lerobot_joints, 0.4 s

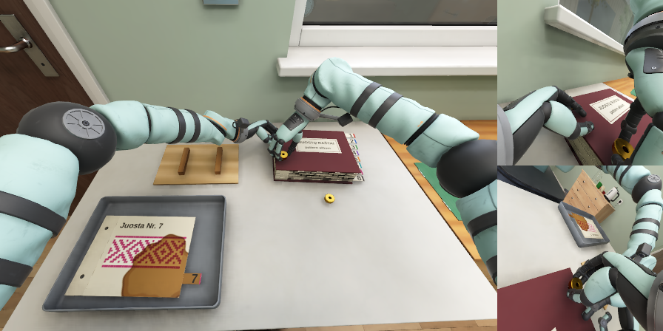R joints 93 47 -61 66 150 -103 -45, 600 -112 77, 0 0 -100, -43 90 0, 17, tips 13 24 104, 18 54 105, 3 54 105. L joints 115 24 -126 56 46 35 121, 666 -111 63, -33 -80 -50, -92 39 -1, 6, tips 15 -26 104, 14 -51 105, 6 -37 61. Torso joints 111. Base. Head -2 31. Camera 247 -3 453, 64 -3 -77, -3 -100 1
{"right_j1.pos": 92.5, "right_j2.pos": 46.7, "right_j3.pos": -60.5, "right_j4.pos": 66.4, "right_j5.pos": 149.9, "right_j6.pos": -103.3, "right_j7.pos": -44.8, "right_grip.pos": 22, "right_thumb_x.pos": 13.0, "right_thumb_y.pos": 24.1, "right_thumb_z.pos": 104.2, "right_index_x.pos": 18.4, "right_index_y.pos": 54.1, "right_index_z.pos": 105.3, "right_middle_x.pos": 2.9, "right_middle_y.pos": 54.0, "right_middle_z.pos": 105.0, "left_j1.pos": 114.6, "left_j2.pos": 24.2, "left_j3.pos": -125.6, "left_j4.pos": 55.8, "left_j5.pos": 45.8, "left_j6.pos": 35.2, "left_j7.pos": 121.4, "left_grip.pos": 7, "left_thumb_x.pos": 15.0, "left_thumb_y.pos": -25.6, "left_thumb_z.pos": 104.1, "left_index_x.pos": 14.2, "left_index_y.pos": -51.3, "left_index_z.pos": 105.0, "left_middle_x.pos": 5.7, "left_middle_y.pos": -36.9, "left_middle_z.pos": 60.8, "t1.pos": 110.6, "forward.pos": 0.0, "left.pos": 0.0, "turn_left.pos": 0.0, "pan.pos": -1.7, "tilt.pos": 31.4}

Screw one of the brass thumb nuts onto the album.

{"right_j1.pos": 90.5, "right_j2.pos": 53.0, "right_j3.pos": -61.9, "right_j4.pos": 77.2, "right_j5.pos": 140.1, "right_j6.pos": -85.6, "right_j7.pos": -33.8, "right_grip.pos": 3, "right_thumb_x.pos": 13.8, "right_thumb_y.pos": 37.4, "right_thumb_z.pos": 99.8, "right_index_x.pos": 17.5, "right_index_y.pos": 44.4, "right_index_z.pos": 102.4, "right_middle_x.pos": 3.2, "right_middle_y.pos": 49.3, "right_middle_z.pos": 103.3, "left_j1.pos": 114.2, "left_j2.pos": 23.6, "left_j3.pos": -126.0, "left_j4.pos": 55.1, "left_j5.pos": 45.6, "left_j6.pos": 35.3, "left_j7.pos": 121.6, "left_grip.pos": 7, "left_thumb_x.pos": 12.5, "left_thumb_y.pos": -26.6, "left_thumb_z.pos": 103.8, "left_index_x.pos": 13.1, "left_index_y.pos": -52.3, "left_index_z.pos": 105.6, "left_middle_x.pos": 5.7, "left_middle_y.pos": -36.9, "left_middle_z.pos": 60.7, "t1.pos": 110.9, "forward.pos": 0.1, "left.pos": 0.0, "turn_left.pos": 0.0, "pan.pos": -1.7, "tilt.pos": 31.5}
